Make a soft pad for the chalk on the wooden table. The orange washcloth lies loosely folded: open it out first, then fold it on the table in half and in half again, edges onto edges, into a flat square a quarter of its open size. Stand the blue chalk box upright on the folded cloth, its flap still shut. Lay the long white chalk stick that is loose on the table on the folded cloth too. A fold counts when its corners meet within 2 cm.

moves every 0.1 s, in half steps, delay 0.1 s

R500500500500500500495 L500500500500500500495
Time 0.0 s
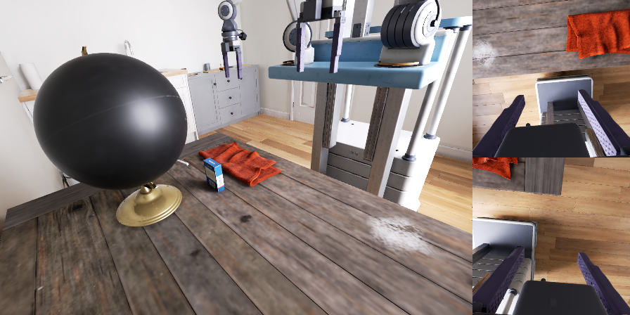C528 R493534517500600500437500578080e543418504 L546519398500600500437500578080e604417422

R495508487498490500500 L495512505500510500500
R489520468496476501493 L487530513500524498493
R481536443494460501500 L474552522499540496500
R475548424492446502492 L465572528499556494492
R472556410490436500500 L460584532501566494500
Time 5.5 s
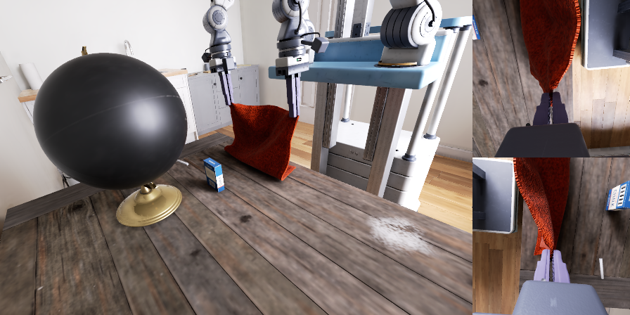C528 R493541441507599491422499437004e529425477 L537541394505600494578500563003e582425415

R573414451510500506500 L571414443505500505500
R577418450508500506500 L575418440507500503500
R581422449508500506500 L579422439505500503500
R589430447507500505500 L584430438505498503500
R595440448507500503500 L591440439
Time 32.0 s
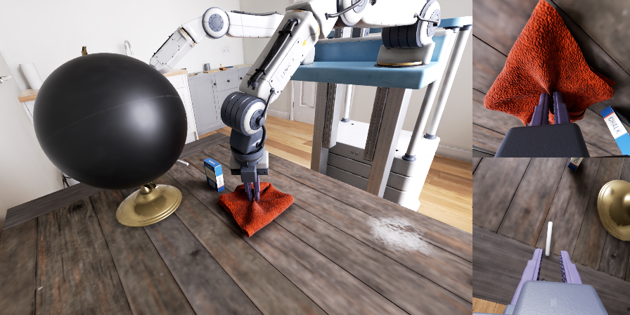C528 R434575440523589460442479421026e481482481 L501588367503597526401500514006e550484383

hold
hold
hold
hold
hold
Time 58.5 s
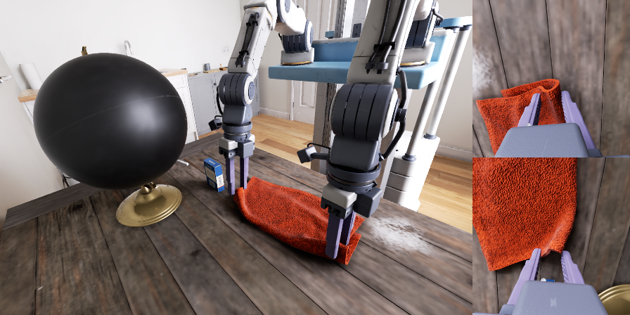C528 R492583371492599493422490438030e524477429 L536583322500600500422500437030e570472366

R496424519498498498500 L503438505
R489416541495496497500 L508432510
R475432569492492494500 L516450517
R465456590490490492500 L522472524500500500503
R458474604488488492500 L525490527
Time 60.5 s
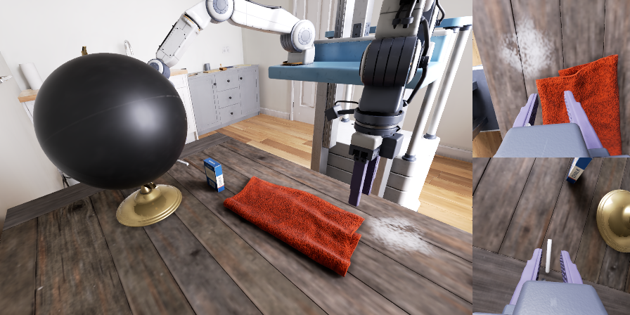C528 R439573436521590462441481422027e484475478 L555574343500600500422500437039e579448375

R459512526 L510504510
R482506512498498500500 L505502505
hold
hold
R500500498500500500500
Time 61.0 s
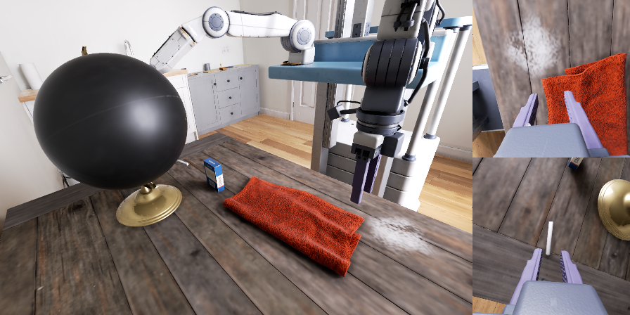C528 R434575440523589460442479421027e481482481 L556574345500600500422500437039e579448375

hold
hold
L500522502
L501546504
L499572504
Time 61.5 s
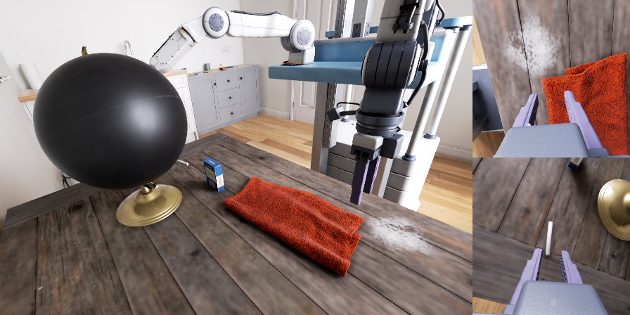C528 R434575440523589460442479421027e481482481 L556578345500600500422500437039e578450374

L499582504
L499576504
L500558502
L500532500
L500514500500500500490
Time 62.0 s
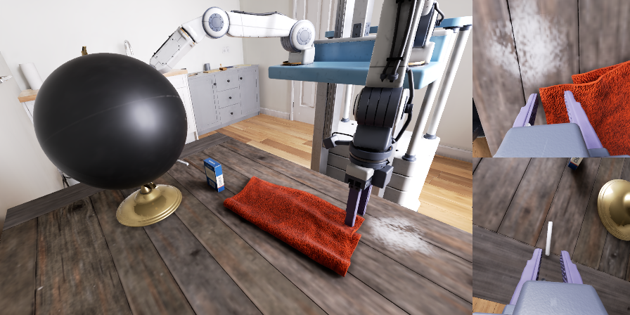C528 R434575440523589460442479421027e481482481 L556592346500600500422500437038e574461369

L500506498
L498506498502500498490
L495506497
L495506497502500498490
L493506495
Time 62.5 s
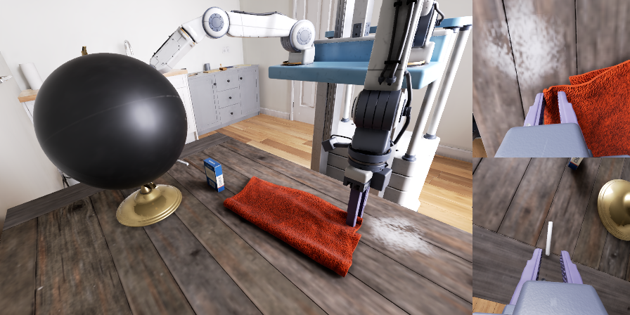C528 R434575440523589460442479421027e481482481 L555592345500600500422500437010e573461369

L495506495500500500495
L492506494500500500495
L493506495
L495506497
hold
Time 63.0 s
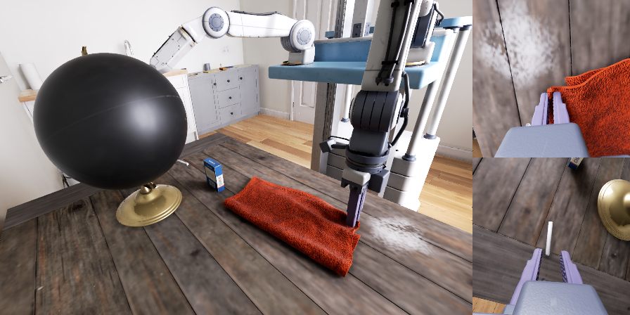C528 R434575440523589460442479421027e481482481 L554592344500600500422500437006e573462369

hold
L491484496
L482460492
L468430487500500500490
L460412484
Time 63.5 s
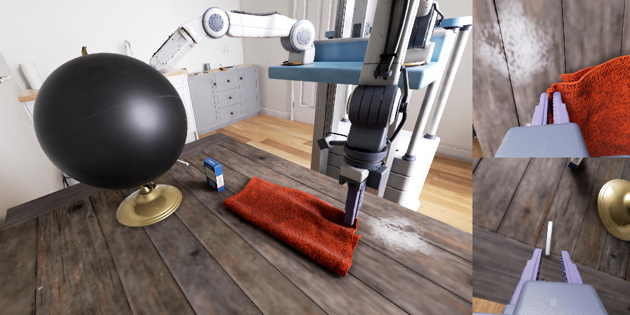C528 R434575440523589460442479421027e481482481 L551586342500600500422500437005e573458371

L447414481
L437426477
L429446475
L424458474
L422468472
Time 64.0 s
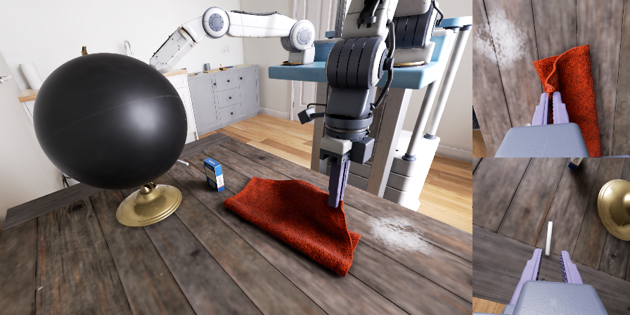C528 R434575440523589460442479421027e481482481 L537571337500600500422500437005e571455376

L422470472
L429474475
L438478481
L460486486
hold
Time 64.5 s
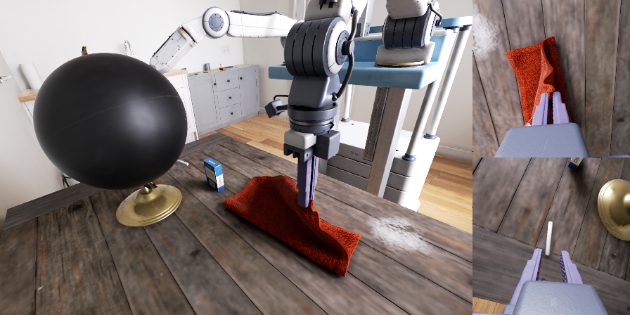C528 R434575440523589460442479421027e481482481 L522565332500600500422500437005e565461376

hold
hold
hold
hold
R525494494506502499500
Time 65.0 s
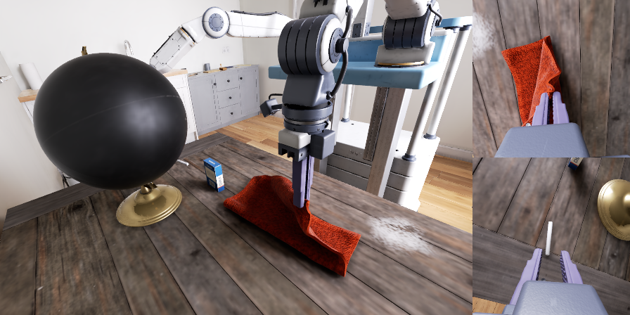C528 R434575440523589460442479421027e481482481 L522565332500600500422500437005e565462376

R553488488512506499497
R585482479518510500500
R605480474523512501500
R618480467525512501500
R621480463525512501500
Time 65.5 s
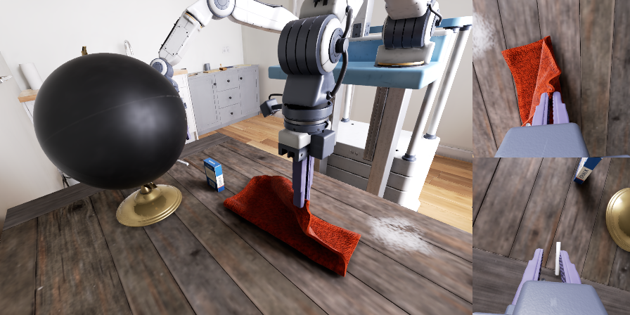C528 R451571435520594471436490424024e490463473 L522565332500600500422500437005e565462376

R617486455525512503500
R613492448523512503500
R606500435520512506500
R601506428516510507500
R595512419514510509500
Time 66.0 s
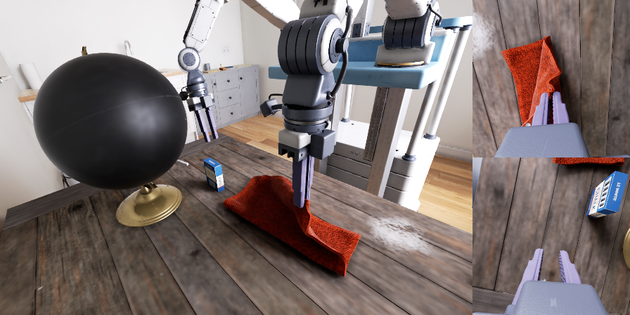C528 R476570422514598485430499429024e505451460 L522565332500600500422500437005e565462376

R592516416512508510500
R589518412512508510500
R587518411512510510500
R585518411511510512500
R585518413511510512500
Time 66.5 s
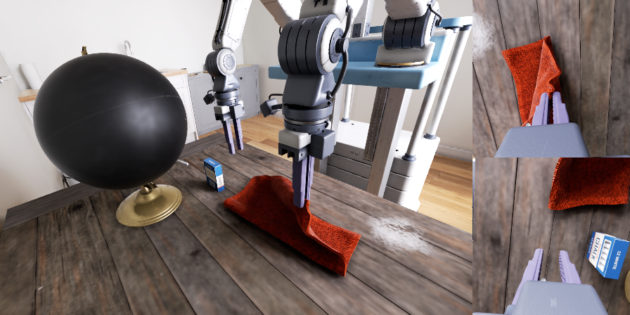C528 R496574403505600495425501434024e519453444 L522565332500600500422500437005e565462376

R575516424510508510500
R562514437508506506500
R537508463505504503500
hold
R503500495
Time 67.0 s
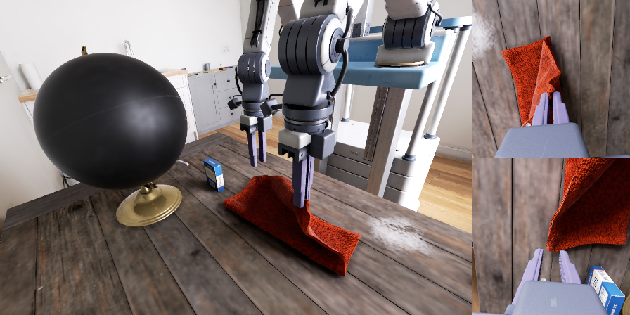C528 R508577391500600500422500437024e529458435 L522565332500600500422500437005e565462376

hold
hold
R500520502 L503506503
R501542504 L506512507
R501562506 L508516510
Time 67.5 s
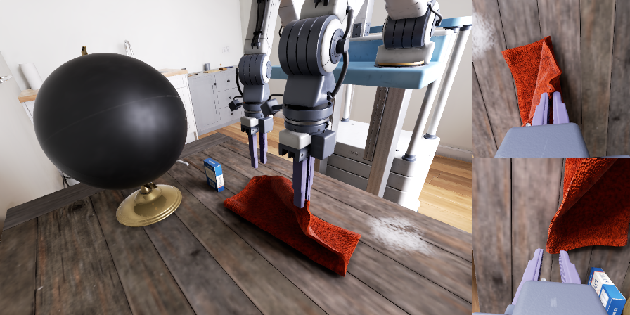C528 R508580391500600500422500437024e528460434 L522566333500600500422500437005e565462376

R501566504 L508514510
R501560504 L506512509
R500550502 L506510507
R500530500
R500514500498500500491
